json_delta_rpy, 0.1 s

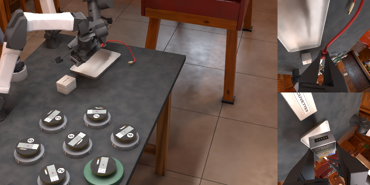R 308 7 140, -25 60 -76, -81 29 51, 57. L 373 189 124, 23 -56 -79, 87 -24 42, 12. Camera 906 -1489 1115, -17 79 -59, 98 22 1

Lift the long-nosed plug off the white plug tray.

{"right": {"grip": 0.62}, "left": {"grip": 0.03}}
